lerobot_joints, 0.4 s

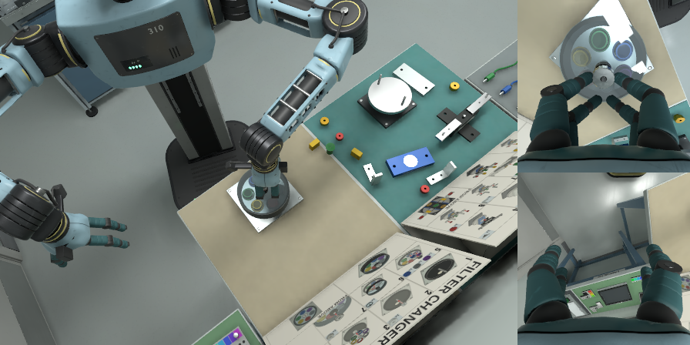R joints 109 41 -96 83 -77 98 132, 527 -215 234, 0 0 -100, 0 100 0, 112, tips 19 -66 131, 19 66 131, -19 66 131, -19 -66 131. L joints 97 49 -105 108 -88 80 -140, 451 181 80, -1 0 -100, -94 33 1, 25, tips 18 20 131, 19 -21 131, -19 -10 129, -19 12 129. Torso joints 702. Base. Camera 827 139 995, -41 3 -91, 28 96 -10
{"right_j1.pos": 108.8, "right_j2.pos": 41.3, "right_j3.pos": -96.1, "right_j4.pos": 83.3, "right_j5.pos": -76.7, "right_j6.pos": 97.9, "right_j7.pos": 132.2, "right_grip.pos": 100, "right_thumb_x.pos": 18.6, "right_thumb_y.pos": -65.9, "right_thumb_z.pos": 131.2, "right_index_x.pos": 18.6, "right_index_y.pos": 65.7, "right_index_z.pos": 131.2, "right_middle_x.pos": -18.6, "right_middle_y.pos": 65.7, "right_middle_z.pos": 131.2, "right_ring_x.pos": -18.6, "right_ring_y.pos": -65.7, "right_ring_z.pos": 131.2, "left_j1.pos": 97.2, "left_j2.pos": 48.5, "left_j3.pos": -104.9, "left_j4.pos": 108.4, "left_j5.pos": -88.3, "left_j6.pos": 79.7, "left_j7.pos": -140.1, "left_grip.pos": 22, "left_thumb_x.pos": 18.4, "left_thumb_y.pos": 20.0, "left_thumb_z.pos": 131.3, "left_index_x.pos": 18.6, "left_index_y.pos": -20.7, "left_index_z.pos": 131.5, "left_middle_x.pos": -18.6, "left_middle_y.pos": -10.0, "left_middle_z.pos": 128.5, "left_ring_x.pos": -18.6, "left_ring_y.pos": 11.7, "left_ring_z.pos": 128.6, "t1.pos": 701.7, "forward.pos": 0.0, "left.pos": 0.0, "turn_left.pos": 0.0}

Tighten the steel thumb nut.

{"right_j1.pos": 108.7, "right_j2.pos": 41.4, "right_j3.pos": -96.2, "right_j4.pos": 83.5, "right_j5.pos": -76.8, "right_j6.pos": 97.7, "right_j7.pos": 132.3, "right_grip.pos": 100, "right_thumb_x.pos": 18.6, "right_thumb_y.pos": -65.8, "right_thumb_z.pos": 131.2, "right_index_x.pos": 18.6, "right_index_y.pos": 65.7, "right_index_z.pos": 131.2, "right_middle_x.pos": -18.6, "right_middle_y.pos": 65.7, "right_middle_z.pos": 131.2, "right_ring_x.pos": -18.6, "right_ring_y.pos": -65.7, "right_ring_z.pos": 131.2, "left_j1.pos": 97.0, "left_j2.pos": 46.8, "left_j3.pos": -105.0, "left_j4.pos": 106.4, "left_j5.pos": -88.3, "left_j6.pos": 79.2, "left_j7.pos": -167.1, "left_grip.pos": 26, "left_thumb_x.pos": 18.4, "left_thumb_y.pos": 23.2, "left_thumb_z.pos": 131.5, "left_index_x.pos": 18.6, "left_index_y.pos": -24.2, "left_index_z.pos": 131.6, "left_middle_x.pos": -18.6, "left_middle_y.pos": -13.1, "left_middle_z.pos": 128.5, "left_ring_x.pos": -18.6, "left_ring_y.pos": 14.8, "left_ring_z.pos": 128.6, "t1.pos": 703.6, "forward.pos": 0.0, "left.pos": 0.1, "turn_left.pos": 0.0}
